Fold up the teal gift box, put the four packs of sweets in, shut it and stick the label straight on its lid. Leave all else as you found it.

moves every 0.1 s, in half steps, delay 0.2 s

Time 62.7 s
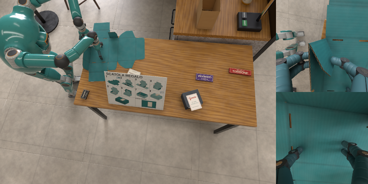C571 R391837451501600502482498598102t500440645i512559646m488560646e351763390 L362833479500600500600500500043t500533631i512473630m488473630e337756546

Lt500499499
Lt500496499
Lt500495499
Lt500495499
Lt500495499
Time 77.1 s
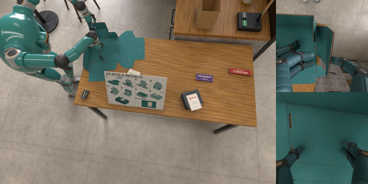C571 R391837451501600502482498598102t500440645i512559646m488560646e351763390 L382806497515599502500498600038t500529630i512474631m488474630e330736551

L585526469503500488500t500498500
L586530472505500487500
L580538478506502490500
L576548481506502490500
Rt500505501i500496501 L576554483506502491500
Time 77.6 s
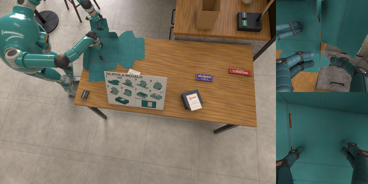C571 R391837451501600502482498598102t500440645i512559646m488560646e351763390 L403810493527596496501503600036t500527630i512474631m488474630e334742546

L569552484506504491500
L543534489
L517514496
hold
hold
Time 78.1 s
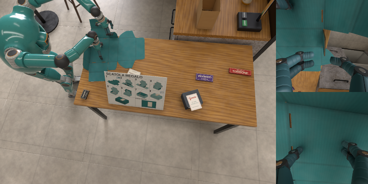C571 R391837451501600502482498598102t500440645i512559646m488560646e351763390 L416819490532595499504499600036t500527630i512474631m488474630e340750535

hold
L504518501501502503500t500496500i500504500m500504500
L506532502502502507500t500495500i500505500m500505500
L507546503501504509500i500505500
L508552501501504509500t500497500i500505500m500505500
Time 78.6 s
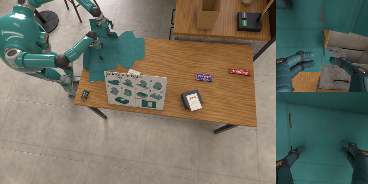C571 R391837451501600502482498598102t500440645i512559646m488560646e351763390 L416821490531595500505499600032t500525630i512476631m488476630e340751535

L506552502501504509500t500498500i500505500m500505500
L506540500502504507500t500497500i500505500
L504522501t500497499i500505500m500505500
Lt500496499i500505500m500505500
Lt500496500i500505500m500505500
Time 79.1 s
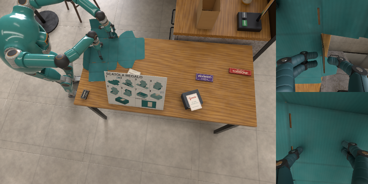C571 R391837451501600502482498598102t500440645i512559646m488560646e351763390 L417833491524597500508499600019t500520630i512484631m488483630e342760529

Lt500496500i500505500m500505500
Lt500496500i500505500m500505500
Lt500496500i500505500m500505500
Lt500496500i500505500m500505500
Lt500496500i500505500m500505500
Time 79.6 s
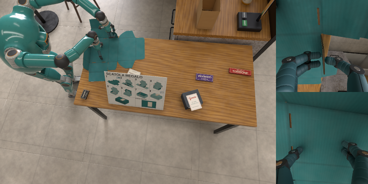C571 R391837451501600502482498598102t500440645i512559646m488560646e351763390 L417833491524597500508498600006t500514630i512491631m488491630e342760529

Lt500495500i500501500
Lt500496497i500504497m500502498
L496498499500498500500t500492493i500508494m500505495
L486490499498496499500t500488491i500512492m500509494e497480518
L474484500498496499500t500489492m500508495e493468529
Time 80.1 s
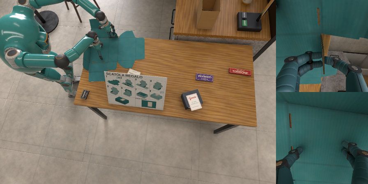C571 R391837451501600502482498598102t500440645i512559646m488560646e351763390 L417833491524597500508498600000t500511630i512493631m488495630e342760530

L464484499499496497500t500488492i500513492m500509495
L460488499499496497500
L455492499498496499500m500509496
L453498499500498500500
L452504501
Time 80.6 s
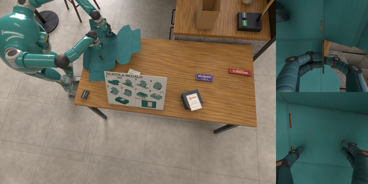C571 R391837452501600502481498598102t500440645i512559646m488560646e351763390 L408828490528596499503500600000t500510629i512495631m488495629e339752539

L452512501500500500500
L455518499
L457526500500500500500
L461530502500500500500
L467532502
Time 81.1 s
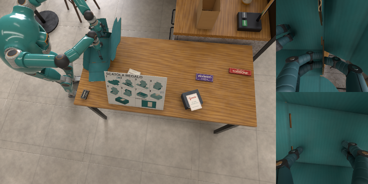C571 R391837451501600502481498598102t500440645i512559646m488560646e351763390 L397830490530595499503500600000t500510629i512495631m488495629e336749546

L476528501502500501500
L487520501
L493514502
L497510501
hold
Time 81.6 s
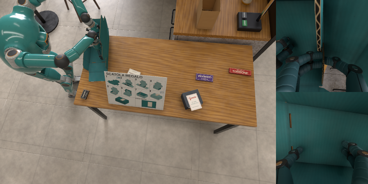C571 R391837451501600502481498598102t500440645i512559646m488560646e351763390 L392833490532595499503500600000t500510628i512495631m488495629e335750548

R498524495t500504501 Lt500487492i500513491
R500502496t500503501i500497501m500498501 Li500513490m500510495
R500474496t500500501i500499500m500499500 Lt500487491
R502432501t500497500i500501500m500501500
R504402501498498499500t500496500i500503500m500502500 L497508501499500502500
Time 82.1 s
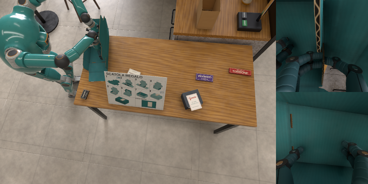C571 R391837451500600501481499598099t500443646i512558647m488559647e351763390 L392833490531595499503500600000t500510628i512495631m488495629e335750548

R500400489503490499500 L497510501
R493408474509480499500
R484428448519466497500
R478450429524452494500
R476468420526444493500
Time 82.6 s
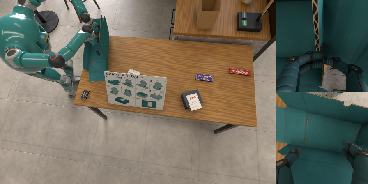C571 R390810446502600508466493594105t500438646i512561647m488561647e348749378 L392833490531595499503500600000t500510628i512495631m488495629e335750548

R476480424528444489500
R478492429528448483500
R481502432528450477500
R482512437530452473500
R485518440531454471500 Lt500487492i500514489
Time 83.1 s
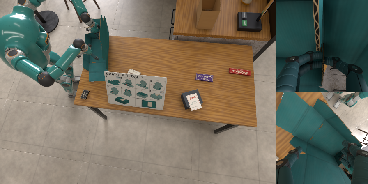C571 R384804427506595532427482566105t500438646i512561647m488561647e338751353 L392833490531595499503500600000t500510628i512495631m488495629e335750548

R485520440531454469500
R486520443531454469500
R489518453526462474500
R492514465519472479500
R497508480511484487500
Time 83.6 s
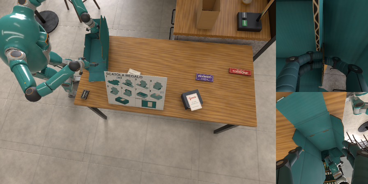C571 R380808411511579560404494526105t500438646i512561647m488561647e318757331 L392833490532595499503500600000t500510628i512495631m488495629e335750548

hold
R500502500500498500500
hold
hold
Rt500493499i500507499m500506499
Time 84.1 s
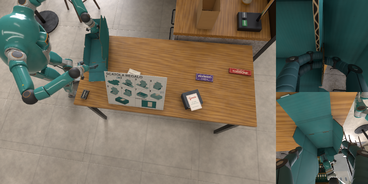C571 R380809408511574566401500516105t500438646i512561647m488561647e312759327 L392833490532595499503500600000t500510628i512495631m488495629e335750548

Rt500479493i500521494m500520494
Rt500469486i500530488m500530488
Rt500471484i500532484m500531486
Rt500479486i500523486m500523487
Rm500513491
hold
